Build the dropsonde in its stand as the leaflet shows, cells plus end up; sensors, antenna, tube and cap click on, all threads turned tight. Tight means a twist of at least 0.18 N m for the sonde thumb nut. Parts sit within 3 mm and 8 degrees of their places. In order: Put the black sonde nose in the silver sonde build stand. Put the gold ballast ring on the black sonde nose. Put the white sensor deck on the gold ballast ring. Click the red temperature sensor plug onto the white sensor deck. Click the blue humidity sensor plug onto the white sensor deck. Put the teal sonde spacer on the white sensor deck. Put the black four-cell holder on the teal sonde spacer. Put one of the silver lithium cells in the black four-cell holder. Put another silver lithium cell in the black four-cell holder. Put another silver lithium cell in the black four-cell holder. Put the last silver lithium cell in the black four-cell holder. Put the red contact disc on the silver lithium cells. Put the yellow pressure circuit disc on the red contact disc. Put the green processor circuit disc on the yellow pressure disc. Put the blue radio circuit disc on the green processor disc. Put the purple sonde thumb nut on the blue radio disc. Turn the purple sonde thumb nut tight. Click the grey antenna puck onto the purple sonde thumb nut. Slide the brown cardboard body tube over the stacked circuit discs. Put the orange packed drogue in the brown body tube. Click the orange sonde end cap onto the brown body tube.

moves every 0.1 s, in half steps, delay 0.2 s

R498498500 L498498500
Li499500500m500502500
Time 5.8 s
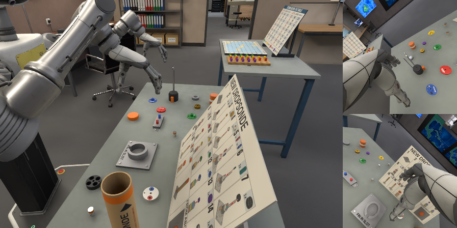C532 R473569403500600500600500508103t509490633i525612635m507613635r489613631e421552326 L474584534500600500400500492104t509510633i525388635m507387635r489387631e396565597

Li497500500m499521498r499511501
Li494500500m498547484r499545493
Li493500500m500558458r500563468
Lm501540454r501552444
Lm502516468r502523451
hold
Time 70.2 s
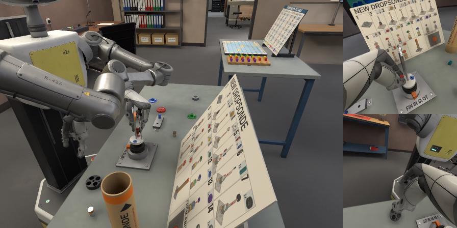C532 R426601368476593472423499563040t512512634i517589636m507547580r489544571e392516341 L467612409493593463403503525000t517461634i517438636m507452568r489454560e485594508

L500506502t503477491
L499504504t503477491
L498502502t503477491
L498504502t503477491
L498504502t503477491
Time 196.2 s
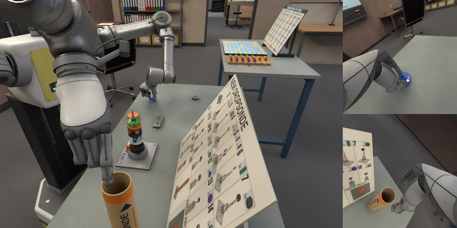C532 R472564316500600500533500406048t511507634i516595635m507547580r489543571e376499343 L470637522516596522574503433008t516466634i517431635m507454580r489457571e486540556

Li501505500
Li501506500
Li501506500
Li500507499
Lt500499500i500508499
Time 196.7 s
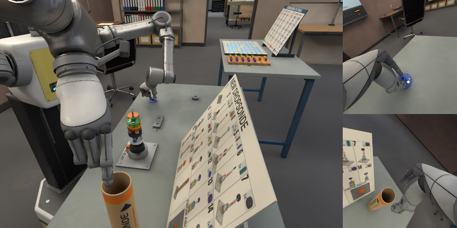C532 R472564316500600500533500406048t511507634i516595635m507547580r489543571e376499343 L470637522516596523574503433009t515470634i517435636m507453580r489457571e486540556

Li501508499
Lt501496500i501505499
Lt501491498i502509496m500500499r500500499
Lt501486497i502513495m500500497r500500497
Lt501485496i502513494m500500496
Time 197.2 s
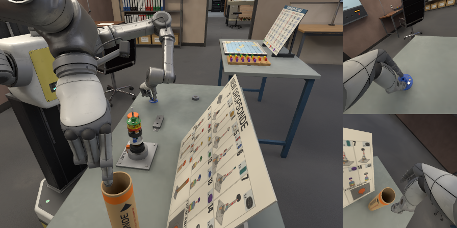C532 R472564316500600500533500406048t511507634i516595635m507547580r489543571e376499343 L470637522516596523574503433009t515471635i517439637m507453580r489457571e486540556

Lt501487497i502512496r500500497
Lt501487497m500500497r500500497
L498498500t501487497m500500497r500500497
L500480500t501487497m500500497r500500497
L500458498500502500500t500490497i501510496m500500497r500499497
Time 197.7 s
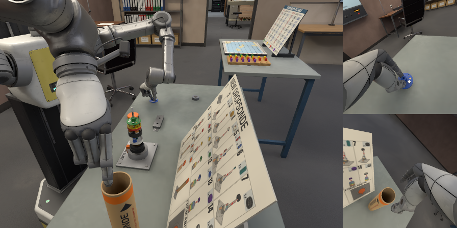C532 R472564316500600500533500406048t511507634i516595635m507547580r489543571e376499343 L470637522516596522574503433003t516467634i518443635m507453575r489456566e486540556

L497446486500508500500t500495499i500506498m500500497r500499497
L496442470500514500500t500496499i500504498m500499498r500499498
L496446446500528500500t500494498i501505498m500499498r500499499e514468442
L496450423502540500500t500494498m500499499
L494450405502546500500t500495499i501505499r500499501
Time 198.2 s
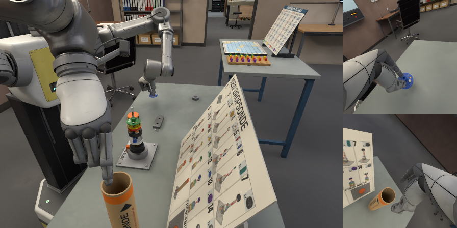C532 R472563316500600500533500406048t511507634i516595635m507547580r489543571e376499343 L470625517518596520568503427003t516467634i518443635m507453570r489455562e484535556

L494448397500552500500t500495499m500500501
L494446395500554500500t500495499i501505498r500500501
L494446397500554500500t500494498i501506497e494456387
L494446397500554500500t500492498i501507497m500500499r500500499e475432387
L494444395500554500500t500494498i501506498e465430395
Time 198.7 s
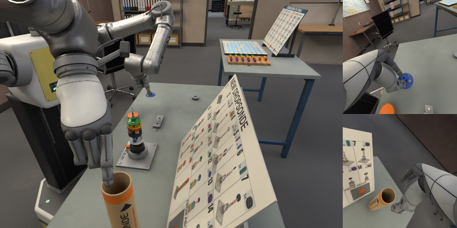C532 R472564316500600500533500406048t511507634i516595635m507547580r489543571e376499343 L469611490525596511527504404004t516467634i518443635m507452571r489454563e489526528

L494444395498554500500t500495499i501504499e455428407
L496446397498554500500t500495499i501505498m500500501e454436422
L496446398498554498500t500493499i501507498m500500501
L499446400498552498500t500492498i501508497m500500499e456454446
L498446398498550500500t500490498i501509497r500499499e448448450
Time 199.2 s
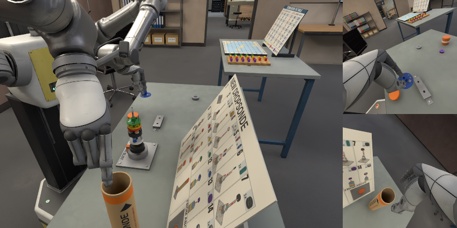C532 R472564316500600500533500406048t511507634i516595635m507547580r489543571e376499343 L468596460527596498476504403004t516467634i518443635m507452570r489454562e479508501

L498448396498546500500t500489497i501510496m500499498e455462454
L497452392498538498500t501488497i502511496e465482452
L499456392498526498500t500488497e470496445
L499462392496514499500t500487496i502513495m500500499e468504437
L498468396t500487496
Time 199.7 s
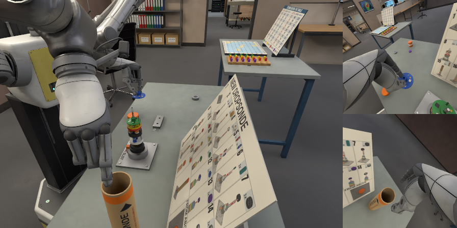C532 R472564316500600500533500406048t511507634i516595635m507547580r489543571e376499343 L467583430524596487440504420003t516466634i518443635m507451568r489453561e467497487

L498478415t501488496
L499490437t500488496r500500499
L502510463t500488497
L503524485t500487497
L502518498498500500500t500489497i502510496
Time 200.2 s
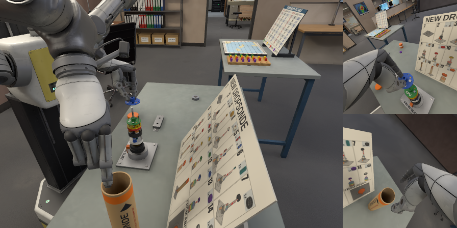C532 R472564316500600500533500406048t511507634i516595635m507547580r489543571e376499343 L466577406523596486436504423003t516466634i518444635m507451568r489453560e458499471

Lt500493498i501506498
Lt500494499i501505499m500501501r500501501
Lt500494499m500501502r500501502
Lt500494499i501506498m500501503
Lt500494499r500500502
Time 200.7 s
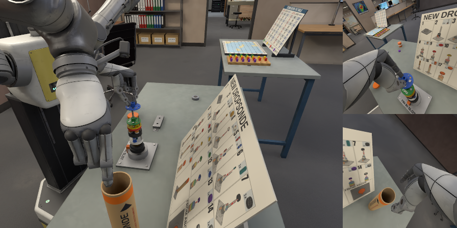C532 R472564316500600500533500406048t511507634i516595635m507547580r489543571e376499343 L466580405523596485436503423003t516467634i518443636m507452568r489454560e458502468

L501498504t500494498
Lt500494498
L501498504t500494498
Lt500494498
Lt500494498
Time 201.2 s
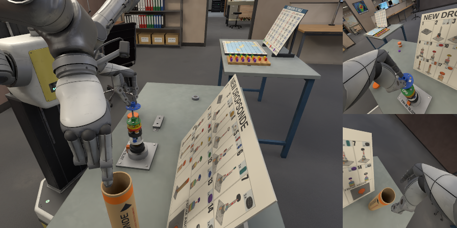C532 R472564316500600500533500406048t511507634i516595635m507547580r489543571e376499343 L467580405523596485436503423003t516467634i518443636m507452571r489454563e458502469

Lt500494499
L497498505500502498500t500494499m500500501
L493500508502508498500t500494499
L492500510502512498500t500493498
L490498510502514498500t500493498
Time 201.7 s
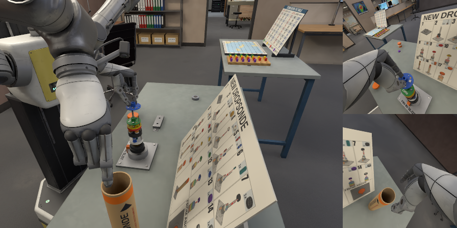C532 R472564316500600500533500406048t511507634i516595635m507547580r489543571e376499343 L467580405524596485435504424003t516467634i518443635m507452571r489454563e458501469

L491500508500510498500t500494498
L495504505500504498500t499494499
L498504502t499494499
L500504502t499494499
L500504502t499494498
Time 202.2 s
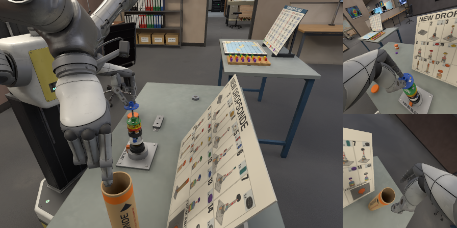C532 R472564316500600500533500406048t511507634i516595635m507547580r489543571e376499343 L465581407524596484429506429003t516467634i518443636m507452572r489454563e458500470

L499504504t499494498
L499506504t499494498
L498508502t499494499
L498508502t499494499
L498508502t499494499
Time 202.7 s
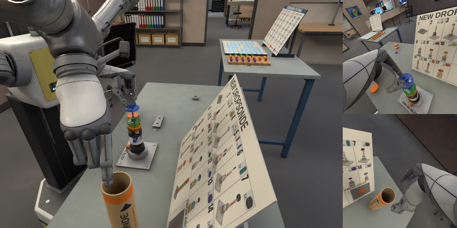C532 R472564316500600500533500406048t511507634i516595635m507547580r489543571e376499343 L465583407524596484429506429003t516467634i518443636m507452572r489454563e458501469

L498510502t499494498
L499510504t499494498
L499510504t499494498
L498510502t499494499
L498508502t499494499
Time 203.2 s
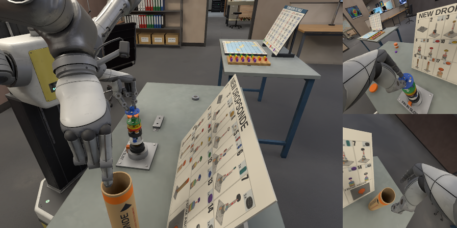C532 R472564316500600500533500406048t511507634i516595635m507547580r489543571e376499343 L465586407524596484429506429003t516467634i518443635m507452572r489454563e459502468

L498508502t499494499
L498506502t499494498
L498506502t499494498
L498504502t499494498
L501504504t499494499
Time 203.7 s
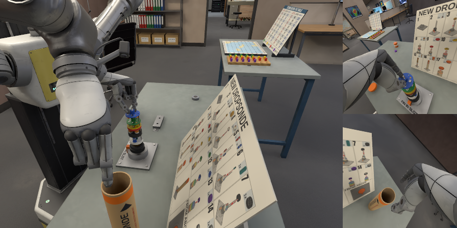C532 R472564316500600500533500406048t511507634i516595635m507547580r489543571e376499343 L465589407524596484429506429003t516467634i518443635m507452572r489454563e459504467

L501504504t499494499
L498508502t499494499
L498508502t499497499i500503499
L498506502t500500499i500501500
Lt500501500i500499500
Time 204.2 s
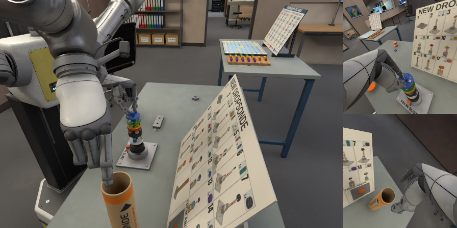C532 R472564316500600500533500406048t511507634i516595635m507547580r489543571e376499343 L465591407524596484429506429003t516467634i518443635m507452572r489454563e460505467

hold
Lt500501500i500499500
Lt500501500i500498500
Lt499505500i499495500
Lt499505500i499490500m500500502r500501504
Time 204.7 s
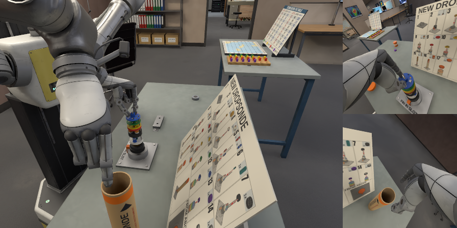C532 R472564316500600500533500406048t511507634i516595635m507547580r489543571e376499343 L465591407524596484429506429006t515469634i518442636m507452572r489454563e460506467

Lt500503500i499489500m500499504r500501505
Lm499499504r500501506
Lt500498500m499500502r500501504
L490496512t500497500m500500502r500501503
L475492528m500500502
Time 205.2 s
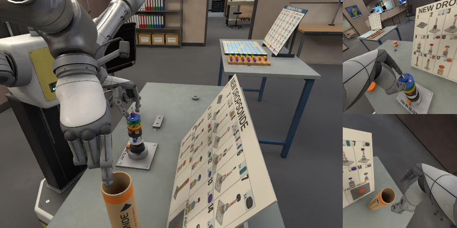C532 R472564316500600500533500406048t511507634i516595635m507547580r489543571e376499343 L465591407524596484429506429016t515473634i517430636m507452576r489456569e460506467

L472492541t500502500i500495500m500500502
L484496549500502502500t499507500i500492500m500500502
L509504553503502503500t499508500i500492500
L543514558503504505500t499505500i499495500m500501501e535500550
L571520564505506505500m500501501
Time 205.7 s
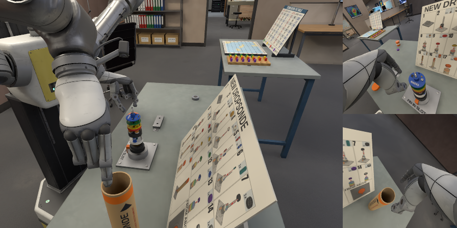C532 R472564316501600500533500406048t511507634i516595635m507547580r489543571e376499343 L461591415523596483429505430022t514475634i517424636m507452579r489456571e461503471

L585524572506506507500
L588526575506506507500
L588526575505506505500
L587526573505506505500
L587528573505506505500e531518579
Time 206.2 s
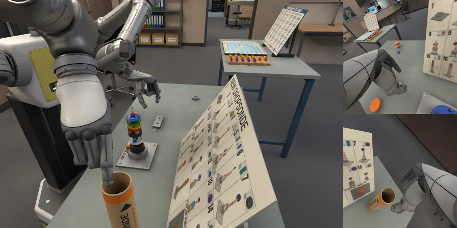C532 R472564316500600500533500406048t511507634i516595635m507547580r489543571e376499343 L482597433517598486425504434026t514479634i516420636m507453580r489456571e473504490

L587526573505506505500
L587524573505506505500
L588526575505506505500
L588528575505506505500
L587526573505506505500
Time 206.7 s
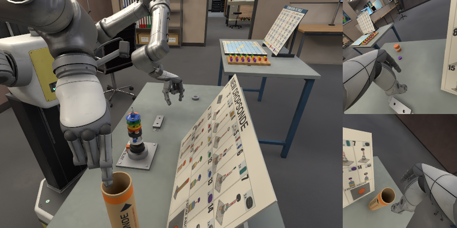C532 R472564316500600500533500406048t511507634i516595635m507547580r489543571e376499343 L506605453510599491420502439026t514479634i516420636m507453580r489456571e481509512

L587526573505506505500e509524553
L587526573505506503500
L587526573505506503500
L587526571505506505500
L584524568505506505500
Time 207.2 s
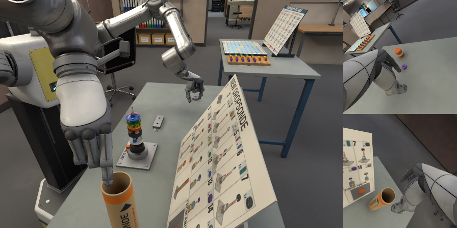C532 R472564316500600500533500406048t511507634i516595635m507547580r489543571e376499343 L530613473504600495417501444026t514479634i516420636m507453580r489456571e485516530

L570520559504504501500
L552514542504504499500
L530506524502502500500
L512500510
hold
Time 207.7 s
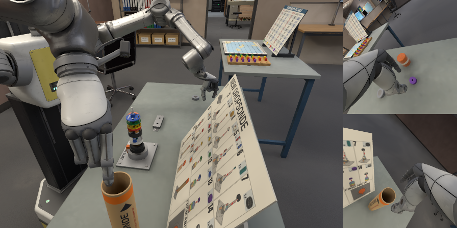C532 R472564316500600500533500406048t511507634i516595635m507547580r489543571e376499343 L549619489500600500414500448026t514479634i516420636m507453580r489456571e486523539

L498498498
hold
hold
hold
L495498497
hold
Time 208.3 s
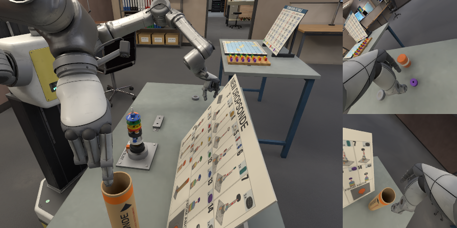C532 R472564316500600500533500406048t511507634i516595635m507547580r489543571e376499343 L550619489500600500415500448026t514479634i516420636m507453580r489456571e486524539

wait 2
Lt500501500i500498500m500500501
Lt499507501i501490501m499499512
Lt497518501i504479501m498489534
Lt496526500i507474500m498460550
Lt496523498i506480499m501437540
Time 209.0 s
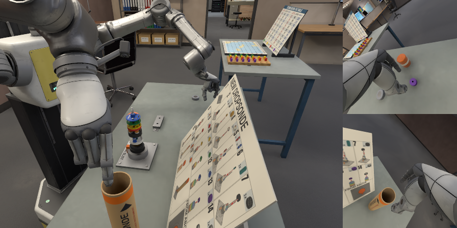C532 R472564316500600500533500406048t511507634i516595635m507547580r489543571e376499343 L549619488500600500415500448030t513481634i516417636m507453583r489456571e486524539

Li506489498m502455519
Li503496499m502472502
hold
Lt500501500
Le501492484
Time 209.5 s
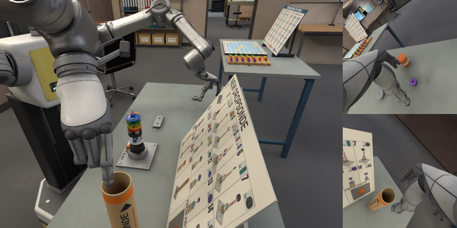C532 R472564316500600500533500406048t511507634i516595635m507547580r489543571e376499343 L549619488500600500415500448102t509509633i525389635m507393636r489456571e486524539

Le497476468
Le493466459
Le492466455
Le492468453
Le492472453
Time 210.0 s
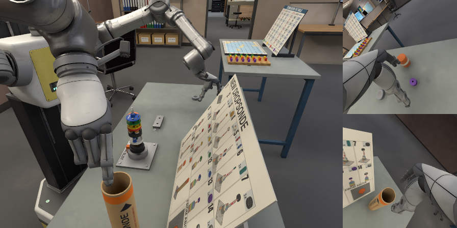C532 R472564316500600500533500406048t511507634i516595635m507547580r489543571e376499343 L549619488500600500414500448104t509510633i525388635m507387635r489456571e485519534

hold
hold
Le502502491
hold
hold
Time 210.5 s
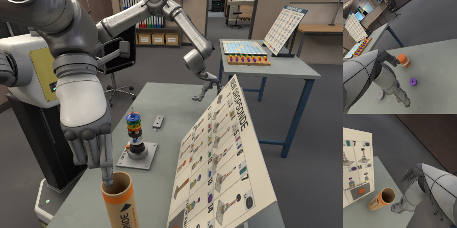C532 R472564316500600500533500406048t511507634i516595635m507547580r489543571e376499343 L549619488500600500414500448104t509510633i525388635m507387635r489456571e483512527

L498502500t500499500i500501500m500502500
L500506500t501496501i500505501m500505500e509520502
L500512500t501492501i500508500m500508500e511526506
L500514500t502490501i500509500m500510500e511526504
L500516498i500509500m500511500e511526502
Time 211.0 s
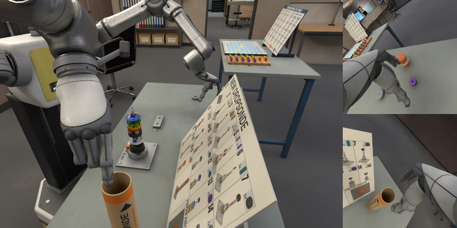C532 R472564316500600500533500406048t511507634i516595635m507547580r489543571e376499343 L549620488500600500415500448103t509509633i525390635m507390635r489456571e484513526

L500520498i500510500m500511500e512528499
L501522496500502500500t501497498i500511500m500511500e512530499
L502524498t501494499i500511500m500511500e512532499
L502522498t501491500i500510500m500511500e512530497
L500518498t502490500i500510500m500510500e510528498
